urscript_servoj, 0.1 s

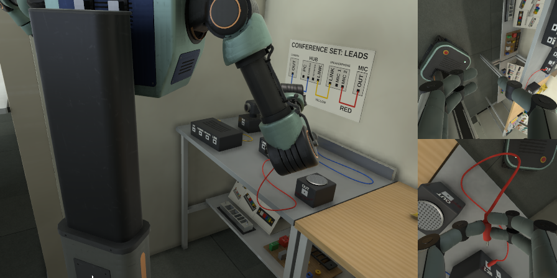R joints -7 30 114 31 -104 -86, 376 -344 132, 0 0 -100, -15 99 0, 4, tips 0 -12 128, 12 8 130, -12 10 130. L joints -55 111 107 163 -26 89, 375 347 178, 13 -57 -81, 59 -62 52, 30, tips 0 24 146, 12 -23 147, -12 -23 147. Torso joints 896. Base. Camera -600 -439 608, 87 32 -39, 36 -93 3
servoj([-0.1238, 0.5223, 1.9939, 0.5399, -1.8120, -1.5039]) # right
rq_move(248) # right
set_thumb([0.000, -0.012, 0.128]) # right
set_index([0.012, 0.008, 0.130]) # right
set_middle([-0.012, 0.010, 0.130]) # right
servoj([-0.9633, 1.9458, 1.8620, 2.8473, -0.4517, 1.5530]) # left
rq_move(195) # left
set_thumb([0.000, 0.024, 0.146]) # left
set_index([0.012, -0.023, 0.147]) # left
set_middle([-0.012, -0.023, 0.147]) # left
set_torso([0.896])
set_base([0.000, 0.000, 0.0000])

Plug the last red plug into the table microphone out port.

servoj([-0.1664, 0.5329, 1.9770, 0.5300, -1.7442, -1.3908]) # right
rq_move(255) # right
set_thumb([0.000, 0.001, 0.120]) # right
set_index([0.012, -0.002, 0.124]) # right
set_middle([-0.012, -0.001, 0.125]) # right
servoj([-0.9634, 1.9460, 1.8618, 2.8486, -0.4518, 1.5518]) # left
rq_move(194) # left
